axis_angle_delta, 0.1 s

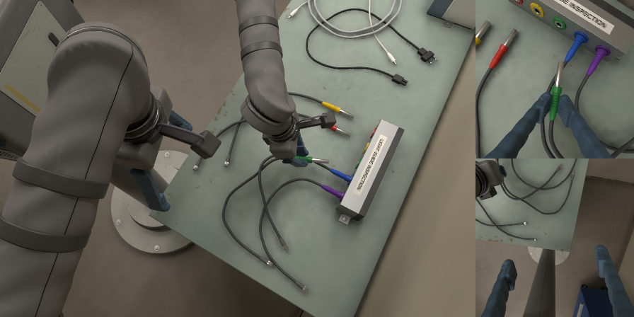R 392 -139 327, 0 0 -100, 0 -100 0, 124. L 611 13 67, 34 3 -94, 7 -100 -1, 11. Camera 570 -287 829, -13 33 -93, 98 21 -7

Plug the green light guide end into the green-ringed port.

right position: 0.0 0.0 0.0
left position: 2.9 2.6 0.0; rotation: 0.00 0.00 -1.00 11.0; gripper: 0.0
